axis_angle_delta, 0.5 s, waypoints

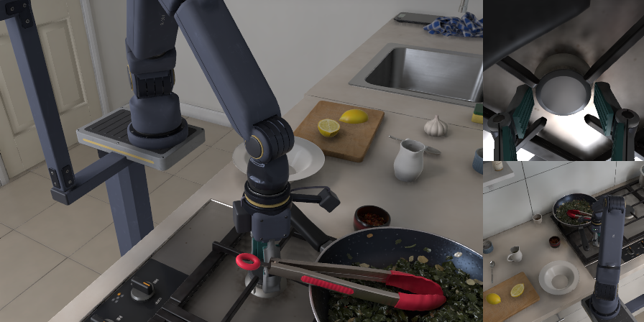R 483 -201 31, 0 0 -100, 68 -74 0, 61. Camera 702 -638 526, -43 73 -52, 86 50 -1

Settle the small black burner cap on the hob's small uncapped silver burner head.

position: -0.1 0.1 2.4
